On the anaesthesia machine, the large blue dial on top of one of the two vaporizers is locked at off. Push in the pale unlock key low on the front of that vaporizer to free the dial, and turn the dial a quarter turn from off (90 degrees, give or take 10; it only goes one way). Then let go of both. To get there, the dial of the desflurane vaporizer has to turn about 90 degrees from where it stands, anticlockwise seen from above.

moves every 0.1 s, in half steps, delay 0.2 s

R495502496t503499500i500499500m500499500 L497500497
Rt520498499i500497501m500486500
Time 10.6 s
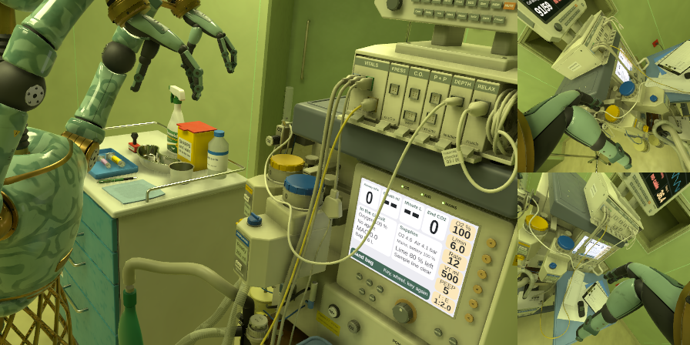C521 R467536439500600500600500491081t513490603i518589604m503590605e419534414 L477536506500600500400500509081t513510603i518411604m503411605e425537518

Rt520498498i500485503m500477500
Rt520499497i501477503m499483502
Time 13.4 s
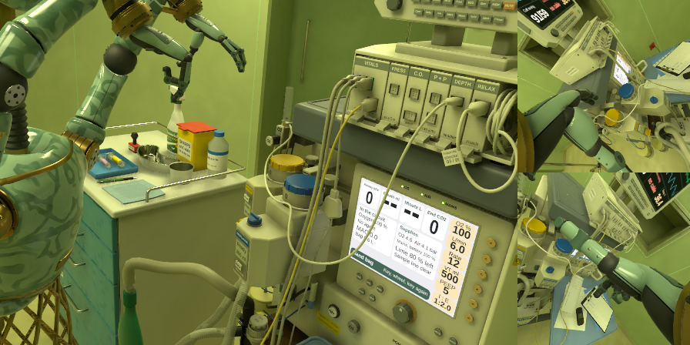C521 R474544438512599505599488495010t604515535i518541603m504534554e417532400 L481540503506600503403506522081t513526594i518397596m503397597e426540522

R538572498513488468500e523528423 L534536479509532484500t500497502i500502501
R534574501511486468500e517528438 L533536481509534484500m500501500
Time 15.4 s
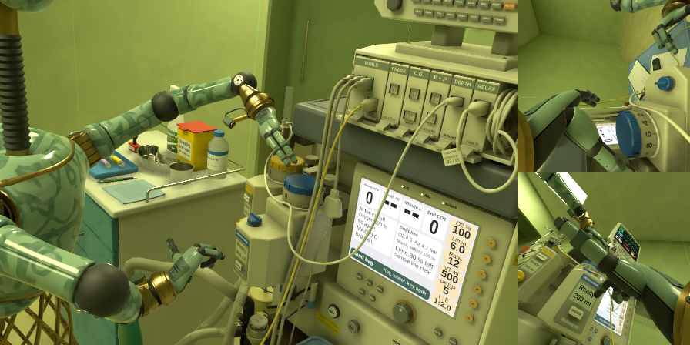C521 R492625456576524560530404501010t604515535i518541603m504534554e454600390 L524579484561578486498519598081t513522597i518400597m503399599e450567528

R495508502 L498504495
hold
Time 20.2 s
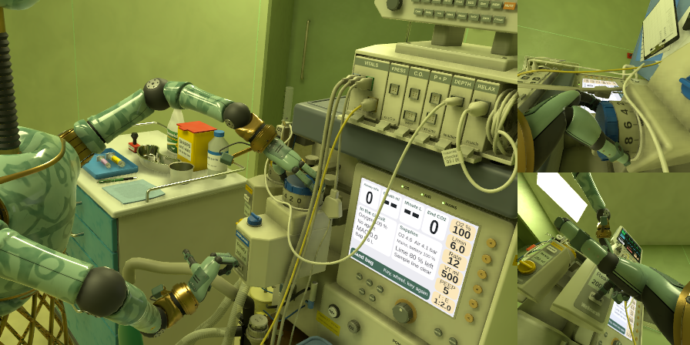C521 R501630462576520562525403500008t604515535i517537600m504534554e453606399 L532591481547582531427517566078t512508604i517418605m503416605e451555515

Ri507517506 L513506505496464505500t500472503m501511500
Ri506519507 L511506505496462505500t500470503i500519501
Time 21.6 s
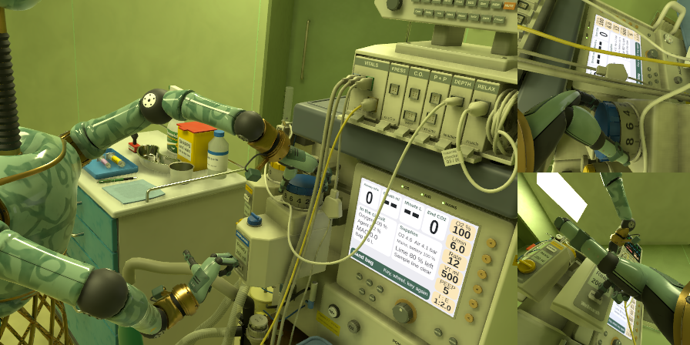C521 R501630461576520562525403500008t604515534i518538600m504534554e453606399 L533591480516587546402517502078t512508604i517418605m503417605e456557490

Ri502510505 L506506507t500495502i500503501m500502500
Ri499511506 L507504505499498502500t500501500i500499500m500499500
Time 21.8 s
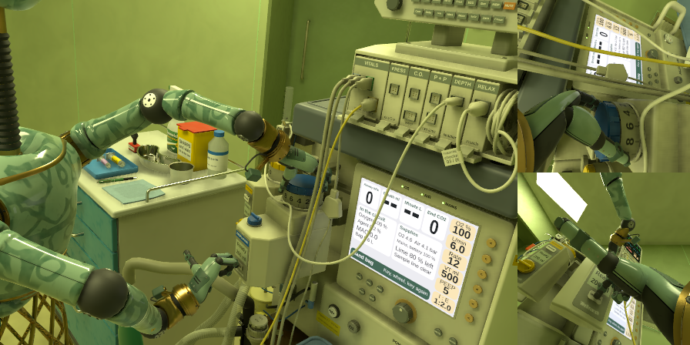C521 R501630461576520562525403500008t604515534i518537600m504534554e453606399 L533591480516587546402517502078t512508604i517418605m503417605e456556490

Lt500502500i500498500m500498500
R510504508i498512506 L505502504t500502499i500497500m500496500
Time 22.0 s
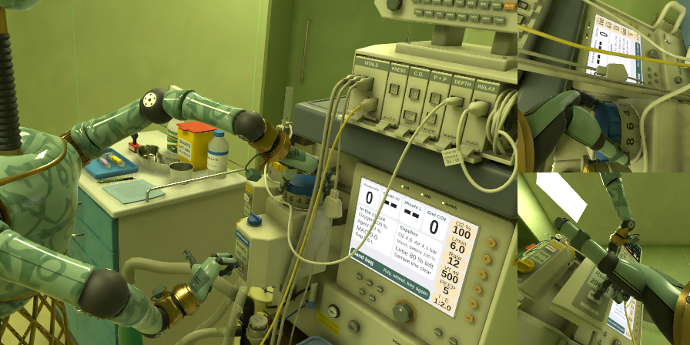C521 R501630461576520562525403500008t604515534i518537600m504534554e454605399 L533591480516587546401517502080t512509604i517417605m503416605e456557490

R502504501i496515506 L502494501t500503499i500496500m500495500
R488504493i497518506e498502478 L497482497500498500500t501509495i500487494m501488496
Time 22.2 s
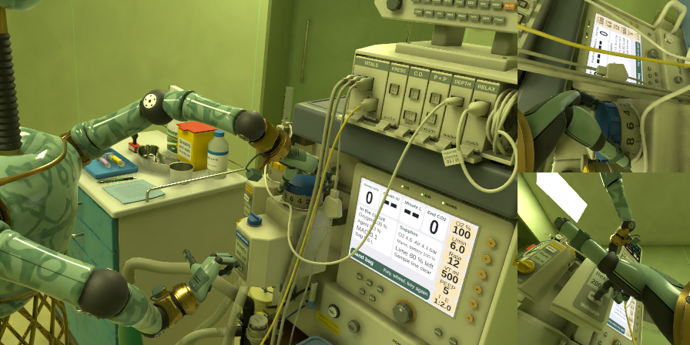C521 R501630462576520562525403500008t604515535i517537601m504534554e454605399 L533591480515587546401517501081t512512603i517415605m503415605e456557489

R471498482i500521506 L485470490500496500500t500510493i500489494
R454490470i505520505 L469458481500494500500t500507495i500492495
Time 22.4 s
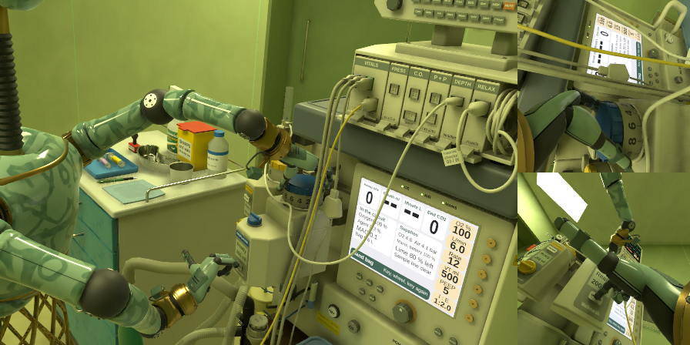C521 R499631461576521562526403501012t604515534i515545604m504534554e453606397 L533589480515588546401516500081t512517600i517409603m503407603e455556489

R440482467i505504501 L448448479501494498500t500501500
R436476466i502489498 L433448479498494499500t500498502e474464507
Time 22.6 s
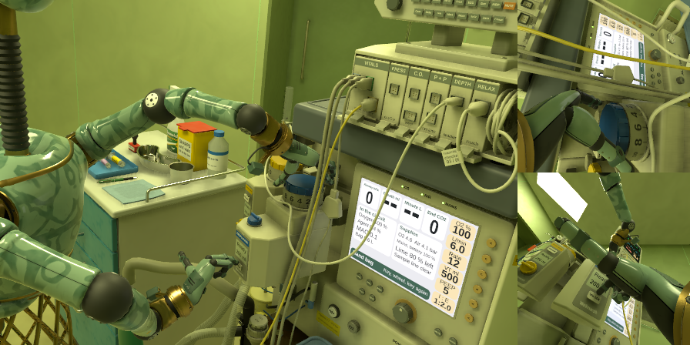C521 R495630458576521562526403500019t604515534i518559607m504534554e453604393 L531584478513588546401516498081t512522597i517406602m504403602e453554487

R441474470i499485496 L424454484498494499500e474468511
R455476478i498488497 L428464490t500498500i501497498
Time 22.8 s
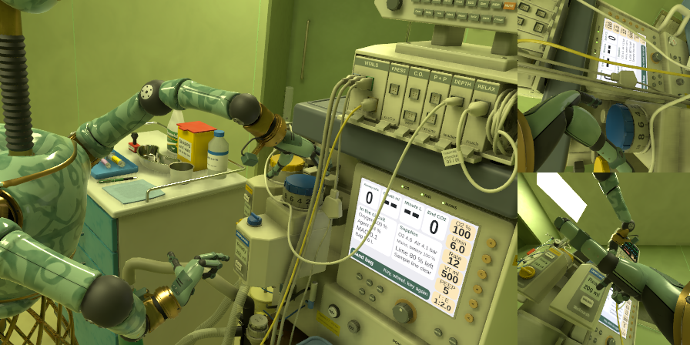C521 R490628455576521562526403500016t604515534i519554607m504534554e453602390 L525579476513588546401517497081t512520599i517406602m504403601e449548488

R473480487i499494498 L445474497499496502500i501497498
R483486493 L464484498499496502500i501497498
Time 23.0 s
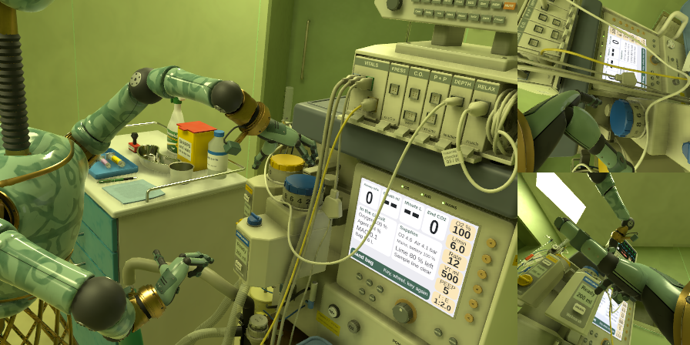C521 R484624451576520562526403500011t604515534i518543604m504534554e453601387 L515574474513588546402517495081t512519599i517406602m504403601e445544490

R493494497 L483494500i500497498
L493500501i500497498
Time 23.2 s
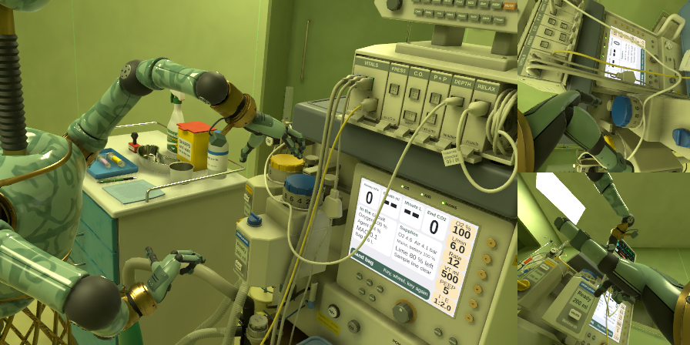C521 R483623451576520562526403500011t604515534i518542604m504534554e453600385 L513573474512588546402517494081t513518599i518406602m504403601e442542490

Li500496498
hold
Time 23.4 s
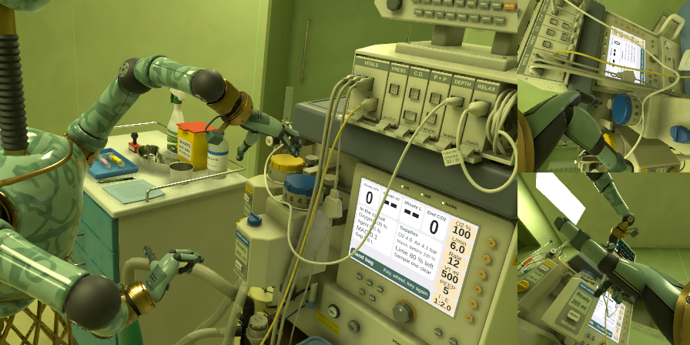C521 R483623450576520562526403500010t604515534i518542603m504534554e453599385 L512573474512588546402517494081t512518599i518406602m504403601e442542490

Li500497498
Li500498498
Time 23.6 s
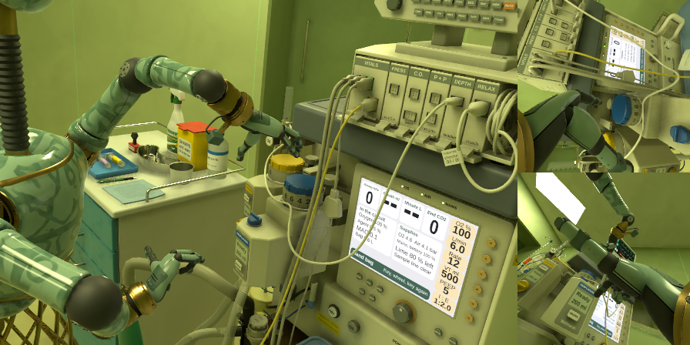C521 R483623450576520562526403500010t604515534i518542603m504534554e453599385 L512573474512588546402517493081t512518599i518405602m504403601e442541490

R495500502
R494500504 L496500505i500497498
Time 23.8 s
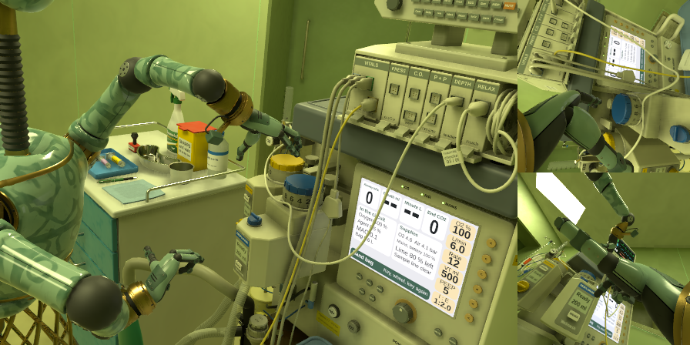C521 R483623451576520562525403500010t604515534i518542603m504534554e453599385 L512573474512588546402517493081t512518599i518405602m504403601e442541490

hold
hold
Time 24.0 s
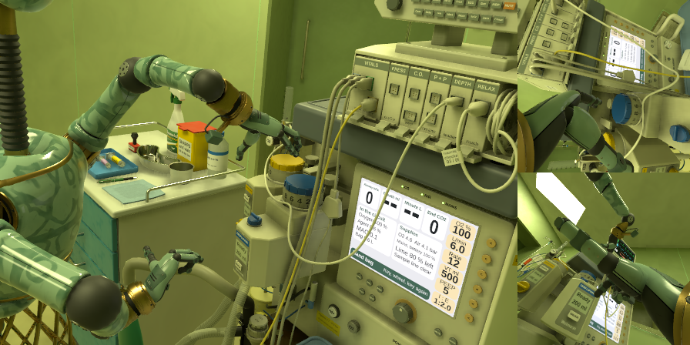C521 R482623451576520562526403500010t604515534i518542603m504534554e453600385 L512573474512588546402517494081t513518599i517406602m504403601e442541491

hold
hold
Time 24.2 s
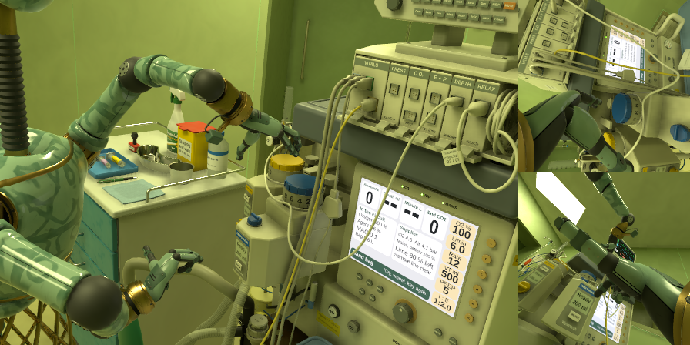C521 R482623451576520562526403500010t604515534i518542603m504534554e453600385 L512573474512588546402517494081t513518599i517406602m504403601e442541491

hold
hold
